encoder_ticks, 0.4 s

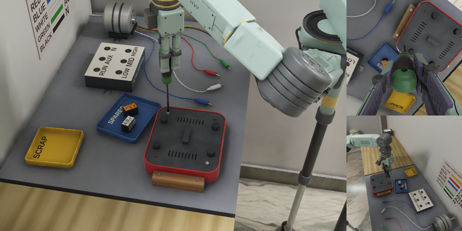R joints -63 115 63 112 55 102 105, 598 -18 224, 0 -1 -100, -27 96 0, 31. Torso joints 585. Base. Camera 659 885 886, -6 -73 -68, -100 8 0
1334,3361,2764,3327,2675,3212,3238,31,585,0,0,2048

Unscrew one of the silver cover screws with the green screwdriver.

1322,3372,2772,3334,2672,3195,2659,0,586,0,0,2048
